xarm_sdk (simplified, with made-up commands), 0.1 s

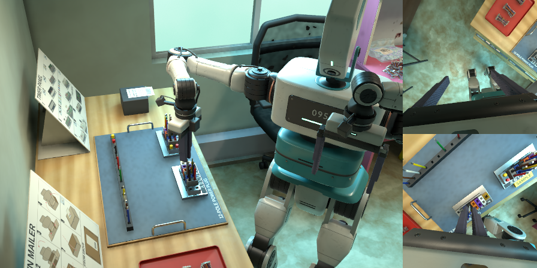R 294 -375 134, 0 0 -100, -100 -2 0, 13. L 350 130 314, 0 0 -100, 0 -100 0, 128. Base. Camera 1253 233 1035, -71 -40 -58, -51 86 2
right.set_servo_cartesian([294.2, -375.4, 134.0, 179.9, -0.1, -88.9])
right.set_gripper_position(84)
left.set_servo_cartesian([349.6, 129.7, 314.0, 179.9, 0.0, 0.1])
left.set_gripper_position(850)
base.move(0.0, 0.0, 0.0)

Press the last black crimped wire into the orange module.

right.set_servo_cartesian([296.1, -388.4, 166.1, 179.9, -0.1, -88.9])
base.move(-0.3, 0.0, 0.0)
